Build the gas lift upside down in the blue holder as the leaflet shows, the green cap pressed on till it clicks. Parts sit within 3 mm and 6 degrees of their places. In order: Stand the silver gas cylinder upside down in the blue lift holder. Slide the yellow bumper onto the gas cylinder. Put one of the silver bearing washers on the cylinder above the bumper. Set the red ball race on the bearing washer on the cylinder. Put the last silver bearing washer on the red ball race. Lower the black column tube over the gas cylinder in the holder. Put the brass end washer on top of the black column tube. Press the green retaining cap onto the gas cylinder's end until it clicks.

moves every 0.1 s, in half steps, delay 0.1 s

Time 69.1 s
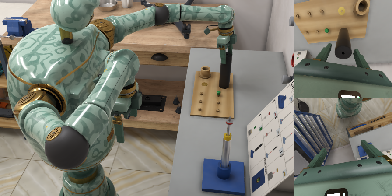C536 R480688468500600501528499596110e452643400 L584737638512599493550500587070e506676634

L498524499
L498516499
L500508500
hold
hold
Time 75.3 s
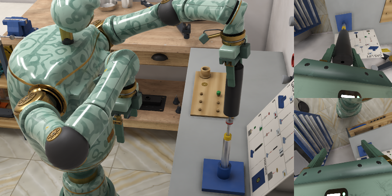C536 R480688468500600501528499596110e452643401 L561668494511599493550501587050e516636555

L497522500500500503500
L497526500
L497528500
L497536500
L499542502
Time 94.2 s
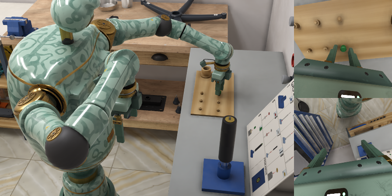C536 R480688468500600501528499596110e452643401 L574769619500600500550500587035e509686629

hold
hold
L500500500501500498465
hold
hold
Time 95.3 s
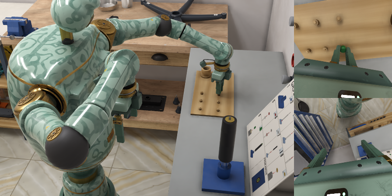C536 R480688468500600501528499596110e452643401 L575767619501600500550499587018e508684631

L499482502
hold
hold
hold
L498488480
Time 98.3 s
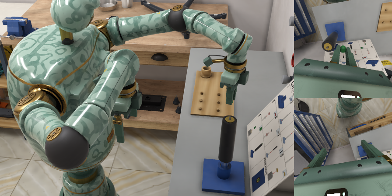C536 R480688468500600501528499596110e452643401 L562696503499600501550500587018e523649564

L491488441
L495494459
L497496479
hold
hold
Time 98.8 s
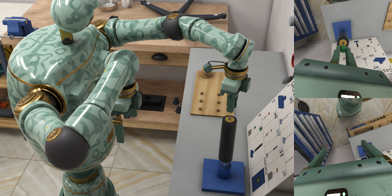C536 R480688468500600501528499596110e452643401 L560694493500600501550500587018e520649552

hold
hold
hold
L499524502
L499544502
L500536500
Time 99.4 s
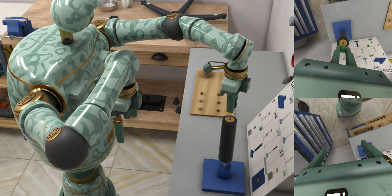C536 R480688468500600501528499596110e452643400 L560698494500600501550500587018e521651554

L500520500
L499512502
L499510502
L499508502
L500508500
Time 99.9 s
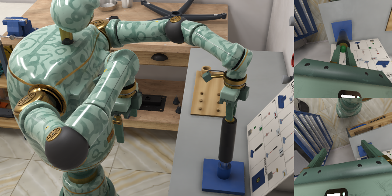C536 R480688468500600501528499596110e452643401 L560703494500600500550500587018e522653554

hold
hold
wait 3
L499498502
hold
hold
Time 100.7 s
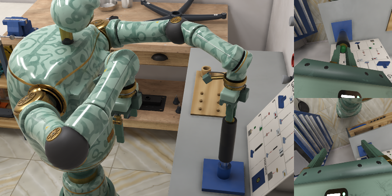C536 R480688468500600501528499596110e452643401 L560704494500600500550500587018e522654555

L499500502500500500511
hold
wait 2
L498496499
L498484499
L499474502
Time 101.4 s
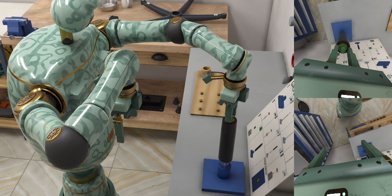C536 R480688468500600501528499596110e452643401 L560704494500600501550500587029e522654555

L497478503
L496490502
L497496500
hold
hold
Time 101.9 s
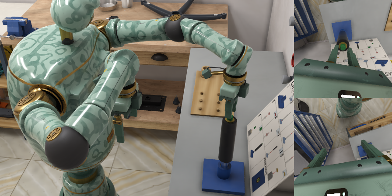C536 R480688468500600501528499596110e452643401 L560700494500600501550500587029e521652554

L499498502500500500471
hold
hold
L500500500
hold
L500504500
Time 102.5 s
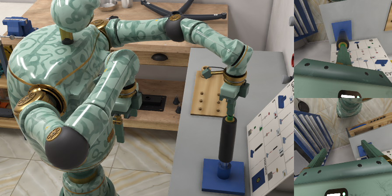C536 R480688468500600501528499596110e452643401 L560700494500600501550500587000e521652554

L499508502
L499512502
L499512502
L498512499
L498518499
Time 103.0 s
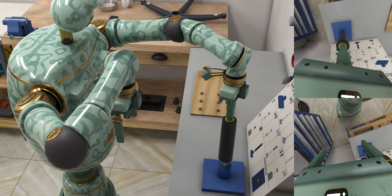C536 R480688468500600501528499596110e452643401 L560701494500600500550500587000e522652555

L500522500
L502526501
L502526501
L500526500
hold
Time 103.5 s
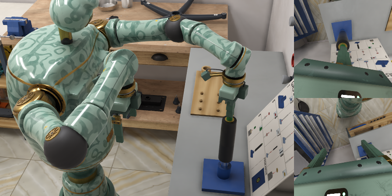C536 R479688468500600501528499596110e452643401 L560702494500600500550500587000e522653555

hold
L502500501
L500472500500500503540
L492448501500500500540
L475438505500500500540
L457440511500500500540e494452526
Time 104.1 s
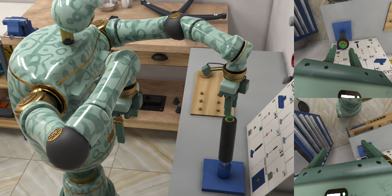C536 R480688468500600501528499596110e452643401 L558693494500600500550500587049e521648556

L446448512500500500540
L446464512500500500533
L451478512
L471490507
L489496504
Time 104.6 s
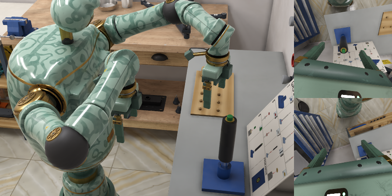C536 R480688468500600501528499596110e452643400 L545684497500600500550500587110e520638564

L497500500
L500500500
hold
hold
hold
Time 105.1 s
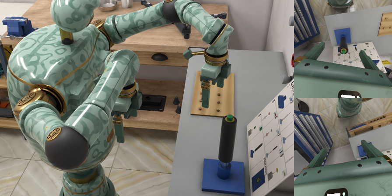C536 R480688468500600501528499596110e452643401 L545684497500600500550500587110e520638564

hold
hold
hold
hold
hold
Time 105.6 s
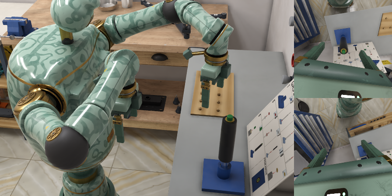C536 R480688468500600501528499596110e452643401 L545684497500600500550500587110e520638564

done
